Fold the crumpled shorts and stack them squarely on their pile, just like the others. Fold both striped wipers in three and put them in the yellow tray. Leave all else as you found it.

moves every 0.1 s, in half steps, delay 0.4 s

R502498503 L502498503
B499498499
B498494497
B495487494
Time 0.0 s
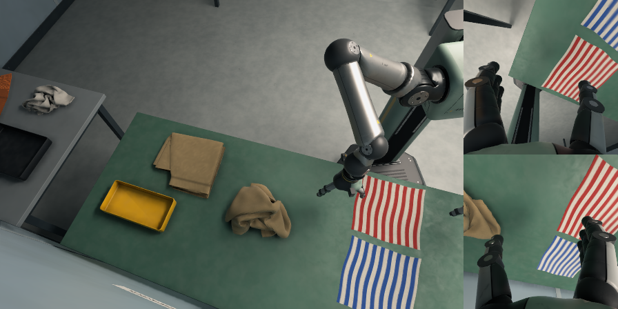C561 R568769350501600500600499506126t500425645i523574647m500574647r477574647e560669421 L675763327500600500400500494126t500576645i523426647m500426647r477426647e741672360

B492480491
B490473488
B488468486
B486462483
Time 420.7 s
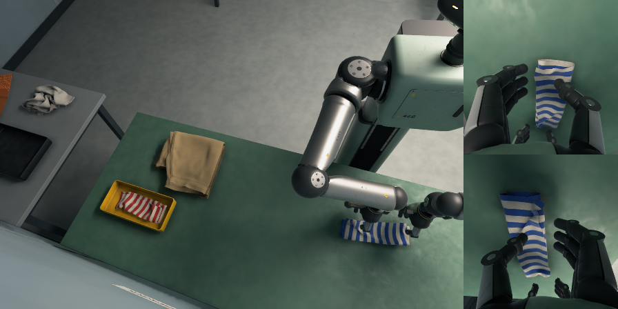C561 R594802334500600500517500599044t500468645i523530647m500530647r477529647e529698335 L634802328500600500483500402044t500532645i523471646m500471646r477470646e696700304

R478500511 L482504504t500495500r500504500
R475502513 L478504506t500495500i500504500m500504500r500504500
R472504515 L476508507t500497499i500501500m500501500r500501500
R472506515 L478512506t500488497i500505499m500506499r500506499
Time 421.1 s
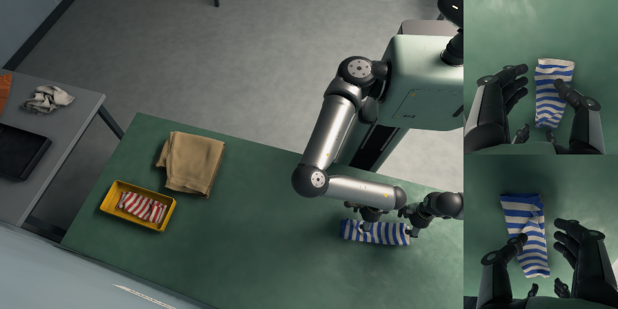C561 R593802335500600500517500599044t500468645i523530647m500530647r477529647e529697335 L633802328500600500483500402041t500530645i523472646m500472646r477471646e695700304

R473510514 L483516506t500499500i500501500m500501500r500502500
R478516514 L486520504t500494499i500503500m500503500r500503500e482510502
R486524511 L492524502t500504502i500499501m500499501r500499501e485510502
R493528507 L498526501t500503501
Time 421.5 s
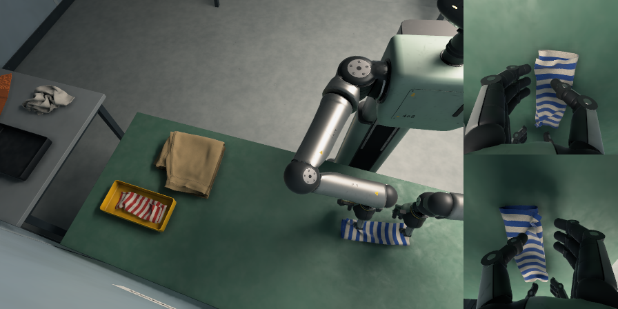C561 R588803337500600500517500599044t500468645i523530647m500530647r477529647e524697338 L628804329500600500483500402032t500525645i523476646m500476646r477475646e691702304

R499528505 L503524501
R500524504 L503520501
R501518502 L502514503
R501514502 L502510503
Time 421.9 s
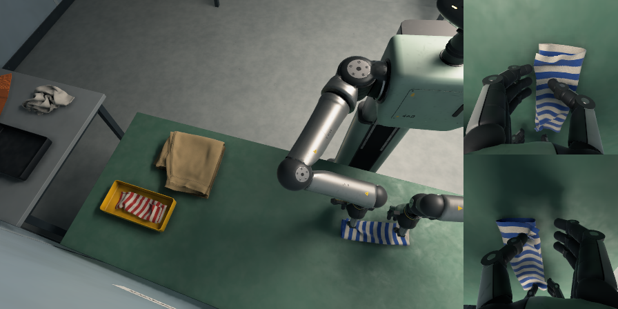C561 R583808339500600500517500599044t500468645i523530647m500530647r477529647e519699341 L626809329500600500483500402026t500522644i523478647m500478647r477477646e686704304

L501506502
hold
hold
R498500501t500500499
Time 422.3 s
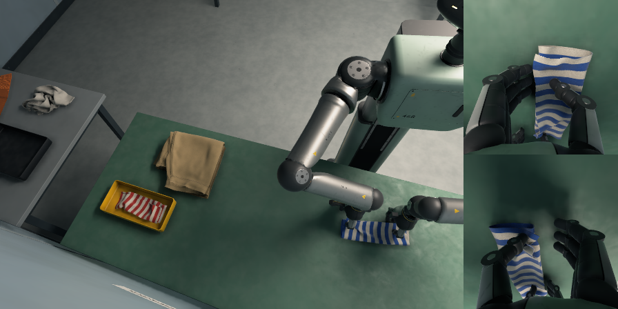C561 R583813340500600500517500599044t500468645i523530647m500530647r477529647e520702342 L626813329500600500483500402029t500524645i523477647m500477647r477477647e686707305

R495500503 Lt500502501
R491498505
R490498506
R490498506
R490498506
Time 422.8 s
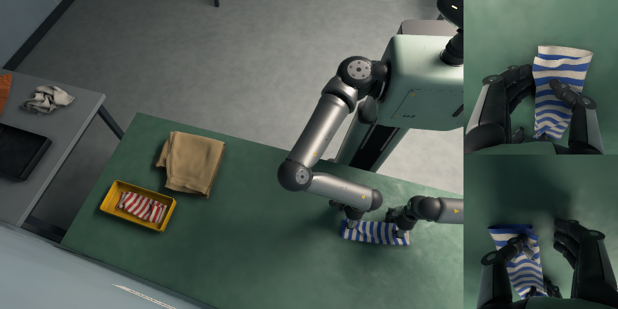C561 R583813340500600500517500599044t500468645i523530647m500530647r477529647e520703342 L626813329500600500483500402029t500524645i523477647m500477647r477477647e686708305

R490498506 Lt500502501
R490500506
R491500505
Lt500503501
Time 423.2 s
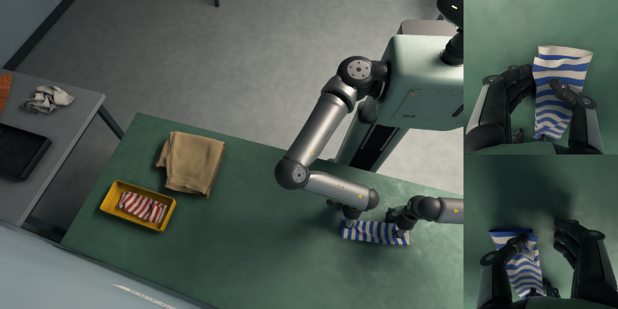C561 R581813341500600500517500599044t500468644i523530647m500530647r477529647e518703343 L626813329500600500483500402029t500524645i523477647m500477647r477477647e686708305

R498498504
hold
R501498502
hold
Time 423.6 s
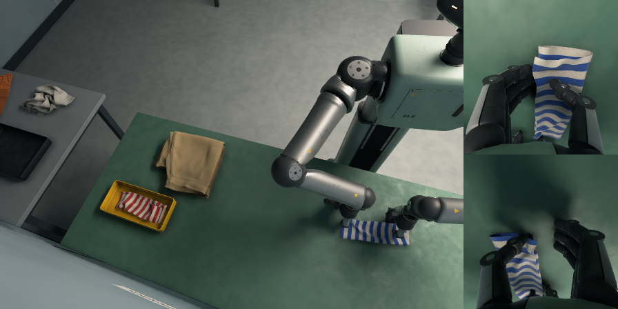C561 R578813342500600499517501599044t500468644i523530647m500530647r477529647e515703345 L626813329500600500483500402029t500524645i523477647m500477647r477477647e686708305

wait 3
R503498501 Lt500503501
hold
Lt500504501
hold
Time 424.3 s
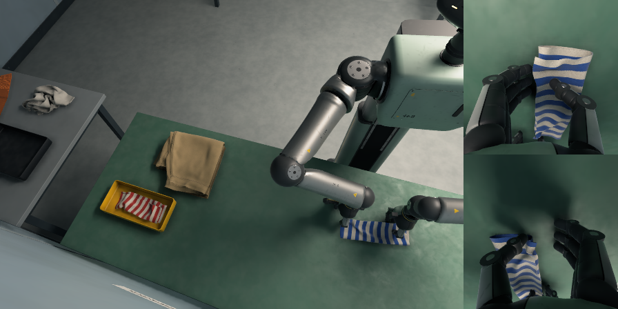C561 R578813342500600500517500599044t500468644i523530647m500530647r477529647e515702345 L626813329500600500483500402029t500524645i523477647m500477647r477477647e686708305

hold
R500490500t500503501i500496500m500497500r500496500
R502478499t500504501i500495500m500495500r500495500
R507468496t500504500i500495500m500495500r500495500
R515466491t500505500i500496500m500495500r500496500
R527474483t500507498i500497499m500497499r500496499e525482475
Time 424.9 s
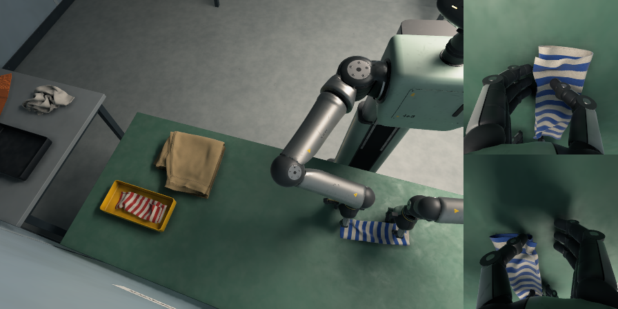C561 R578813342500600500517500599044t500468644i523530647m500530647r477529647e515702345 L626813329500600500483500402030t500525645i523477647m500477647r477477647e686708305

R537486480t500501500i500499500m500499500r500499500e536492471
R543494478t500503500i500498500m500499500r500498500e536498471
R541496479t500510497i500495499m500495499r500495499e538502474
R532498483t500501500i500499500m500499500r500499500e531504481
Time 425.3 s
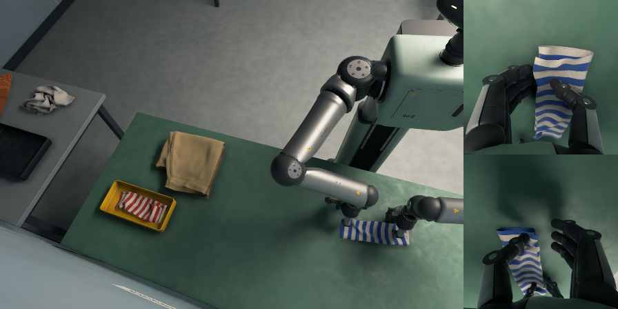C561 R580807341500600499517501599035t500472645i523525647m500525646r477524647e515699344 L626813329500600500483500402030t500525645i523477647m500477647r477477647e686708305

R522498489t500498500r500502500e520502488
R511498495t500495502i500502501m500502501e510500494 Lt500502501
Rt500497501e502500499
hold
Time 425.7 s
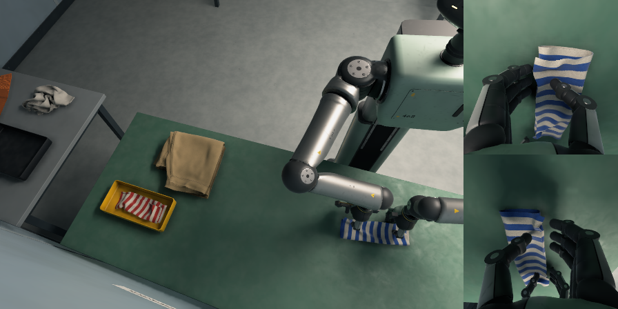C561 R588806336500600500517500599027t500477644i523522646m500522646r477521646e523698338 L626813329500600500483500402030t500525645i523477647m500477647r477477647e686708305

R499500503
hold
hold
R501504502
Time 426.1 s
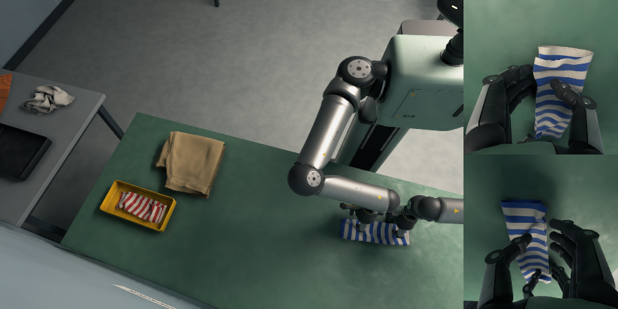C561 R591805334500600500517500599029t500476645i523523647m500523647r477523646e526698336 L626813329500600500483500402030t500525645i523477647m500477647r477477647e686708305

R500512500 Lt500502500
R498518501
R499524503
R499526503
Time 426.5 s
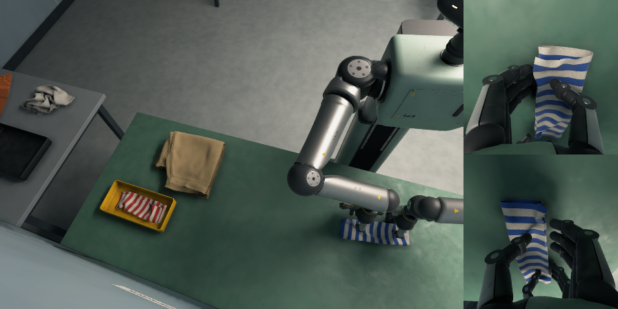C561 R591806334500600500517500599029t500476645i523523647m500523647r477523646e526699336 L626813329500600500483500402030t500525645i523477647m500477647r477477647e686708305

R499524503
R499520503 Lt500502501
R501512502
R500504500
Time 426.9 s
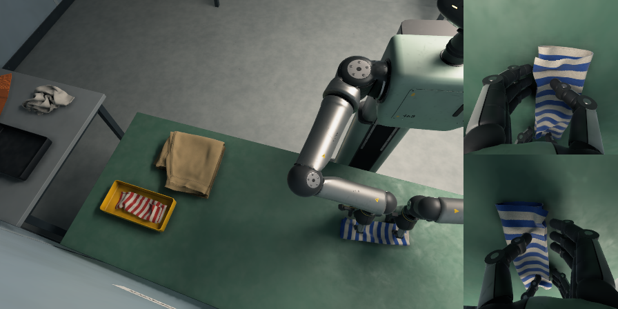C561 R590810334500600500517500599029t500476645i523523647m500523647r477523646e526701337 L626813329500600500483500402030t500525645i523477647m500477647r477477647e686708305

R501502502
hold
hold
Rt500502501i500496500m500496500r500497500 Lt500497501i500504500m500504500r500504500
